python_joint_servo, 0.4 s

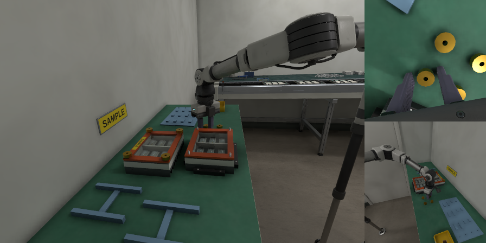R joints -26 92 108 88 -92 -72 -1, 773 -162 12, 1 0 -100, -88 -47 -1, 37. Torso joints 684. Base. Camera 868 574 346, 0 -93 -36, -100 2 -6
arm.servo_j([-0.446, 1.597, 1.879, 1.541, -1.602, -1.259, -0.010])
arm.gripper.move(0.037)
torso.move(0.684)
base.move(0.000, 0.000, 0.000)

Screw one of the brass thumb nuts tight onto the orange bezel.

arm.servo_j([-0.446, 1.597, 1.881, 1.541, -1.600, -1.258, -0.011])
arm.gripper.move(0.000)
